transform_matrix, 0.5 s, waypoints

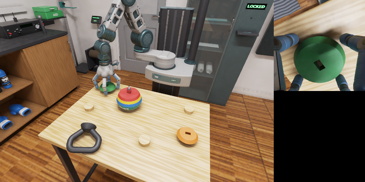R 315 -302 28, 0 0 -100, 92 39 0, 117, tips 0 -68 157, 67 0 157, 0 68 157, -68 0 157. Base. Camera 982 180 558, -76 -31 -58, -38 92 0
matrix: -0.389 0.921 0.001 0.315 0.921 0.389 -0.001 -0.302 -0.001 0.001 -1.000 0.028; gripper: 0.117; thumb: 0.000 -0.068 0.157; index: 0.067 0.000 0.157; middle: 0.000 0.068 0.157; ring: -0.068 0.000 0.157
base: 0.000 0.000 0.000

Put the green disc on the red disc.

matrix: -0.388 0.921 0.002 0.315 0.921 0.388 -0.001 -0.302 -0.002 0.001 -1.000 0.028; gripper: 0.087; thumb: 0.000 -0.031 0.151; index: 0.015 0.000 0.145; middle: 0.000 0.017 0.147; ring: -0.017 0.000 0.146
